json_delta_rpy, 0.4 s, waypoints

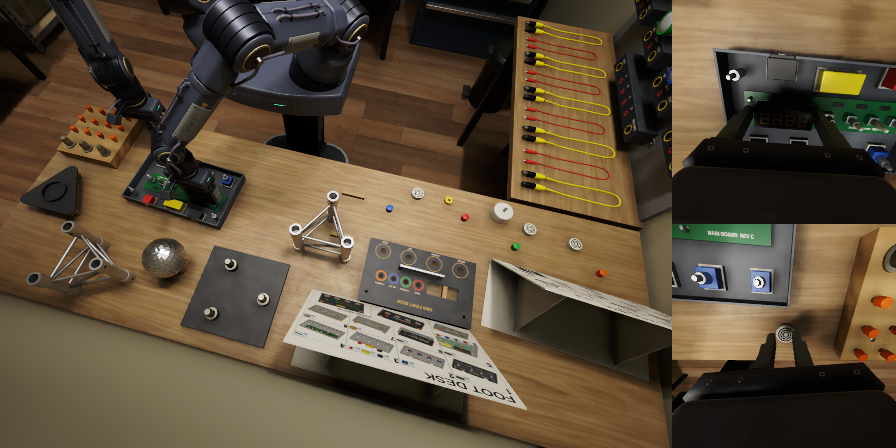R 313 -298 66, 0 0 -100, 10 -99 0, 23. L 466 -93 36, 1 0 -100, -6 -100 0, 89. Base. Camera 806 370 858, -39 -7 -92, -26 97 3

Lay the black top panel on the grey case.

{"right": {"position": {"x": 0.0, "y": 0.0, "z": -0.1}}, "left": {"position": {"x": -0.4, "y": 0.5, "z": 19.3}, "rotation": {"roll": 0.0, "pitch": -0.1, "yaw": 0.0}}, "base": {"forward": 0.1, "left": -0.3, "turn_left": 0.0}}
